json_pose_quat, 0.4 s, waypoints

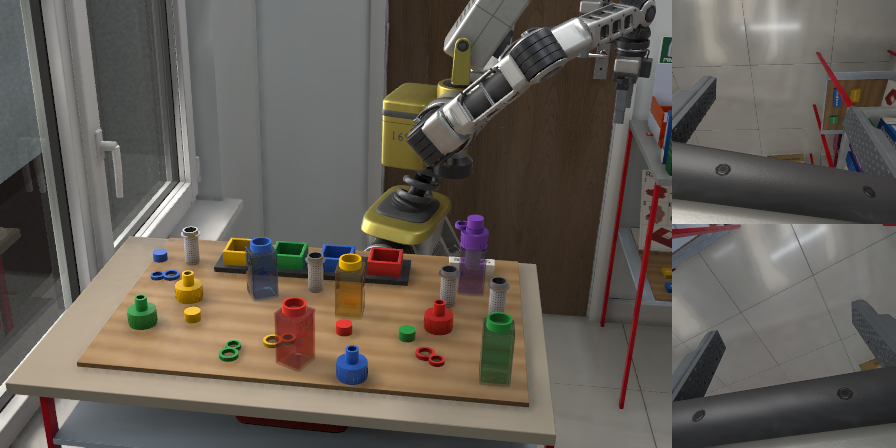R 403 -15 281, 0 0 -100, 0 100 0, 110. L 277 294 335, 0 0 -100, 0 100 0, 110. Base. Camera 560 -1924 847, -36 83 -42, 92 40 0
{"right": {"position": [0.403, -0.015, 0.281], "rotation": [0.000, 0.000, -1.000, 0.000], "gripper": 0.110}, "left": {"position": [0.277, 0.294, 0.335], "rotation": [0.000, 0.000, 1.000, 0.000], "gripper": 0.110}, "base": [0.000, 0.000, 0.000]}

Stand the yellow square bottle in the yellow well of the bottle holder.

{"right": {"position": [0.403, -0.016, 0.281]}, "left": {"position": [0.277, 0.293, 0.335]}, "base": [0.000, 0.000, -0.189]}
